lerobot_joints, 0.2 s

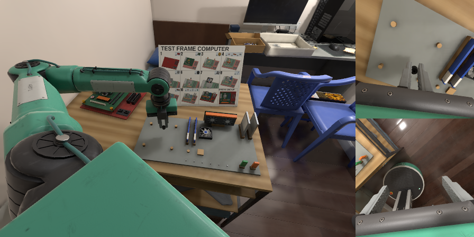R joints 113 56 -91 124 -69 98 -111, 441 -236 284, 0 0 -100, 0 -100 0, 110. L joints 59 80 -66 132 82 -88 96, 398 367 83, 0 -1 -100, 71 -70 0, 13. Torso joints 603. Base. Head 40 47. Camera 115 52 573, 52 44 -73, 64 -77 0
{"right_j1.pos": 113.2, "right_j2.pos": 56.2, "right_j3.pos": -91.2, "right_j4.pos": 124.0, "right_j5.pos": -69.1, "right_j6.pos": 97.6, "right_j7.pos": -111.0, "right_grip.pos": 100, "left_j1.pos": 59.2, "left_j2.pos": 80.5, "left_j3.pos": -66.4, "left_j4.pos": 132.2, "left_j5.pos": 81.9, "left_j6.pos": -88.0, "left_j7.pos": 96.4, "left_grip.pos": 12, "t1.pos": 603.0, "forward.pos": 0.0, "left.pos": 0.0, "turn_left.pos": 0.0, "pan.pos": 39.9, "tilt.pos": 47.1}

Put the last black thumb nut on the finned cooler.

{"right_j1.pos": 113.2, "right_j2.pos": 56.2, "right_j3.pos": -91.2, "right_j4.pos": 124.0, "right_j5.pos": -69.1, "right_j6.pos": 97.6, "right_j7.pos": -110.9, "right_grip.pos": 100, "left_j1.pos": 58.4, "left_j2.pos": 87.3, "left_j3.pos": -65.1, "left_j4.pos": 126.8, "left_j5.pos": 84.5, "left_j6.pos": -85.5, "left_j7.pos": 86.5, "left_grip.pos": 0, "t1.pos": 603.0, "forward.pos": 0.0, "left.pos": 0.0, "turn_left.pos": 0.0, "pan.pos": 39.9, "tilt.pos": 47.1}
